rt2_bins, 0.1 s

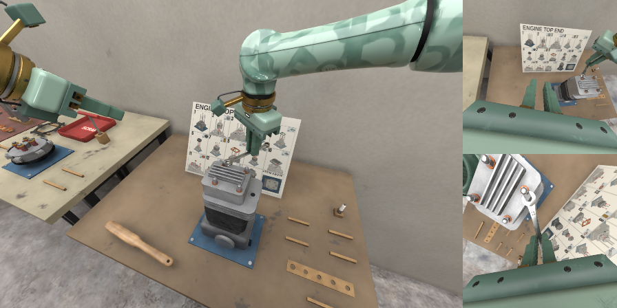R 526 -55 283, 4 -1 -100, 86 52 2, 10. L 493 235 404, 58 -40 -70, -57 -82 0, 15. Base. Head 0 41. Camera 182 -1 569, 75 0 -66, 0 -100 0

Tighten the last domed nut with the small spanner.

0 128 128 128 128 128 128 254 128 128 128 128 128 128 220 128 128 128 128 128
